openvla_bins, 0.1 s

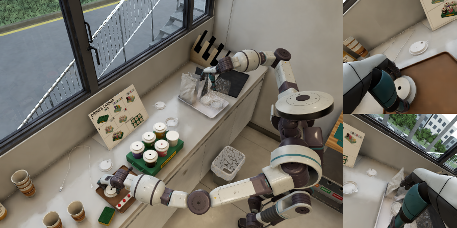R 260 -216 1969, -1 70 71, -57 -59 57, 116, tips 21 -10 153, 30 126 155, 6 126 155. L -372 461 1718, -1 71 71, 90 31 -30, 75, tips 21 -10 153, 30 -106 155, 6 -105 154. Base. Camera 1579, 1 -71 -71

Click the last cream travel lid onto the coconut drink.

128 128 128 128 128 128 249 128 128 128 128 128 128 128 128 128 128 128 128 128 128 128 161 128 128 128 128 128 128 128 128 128 128 128 128
